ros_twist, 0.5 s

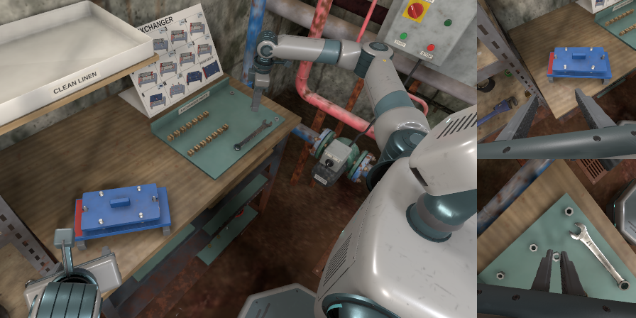R 559 -533 59, 0 0 -100, -49 87 0, 16. L 568 264 200, 52 -37 -77, -58 -82 0, 76. Base. Camera 231 381 848, 24 -61 -75, -87 -48 11

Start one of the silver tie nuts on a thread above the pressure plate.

right_twist: {linear: {x: 0.051, y: 0.278, z: 0.100}, angular: {x: 0.00, y: 0.01, z: 1.85}}
right_gripper: {position: 0.009}
left_twist: {linear: {x: 0.001, y: 0.001, z: -0.001}, angular: {x: 0.00, y: 0.00, z: 0.00}}
left_gripper: {position: 0.076}
cmd_vel: {linear: {x: 0.000, y: 0.000}, angular: {z: 0.000}}
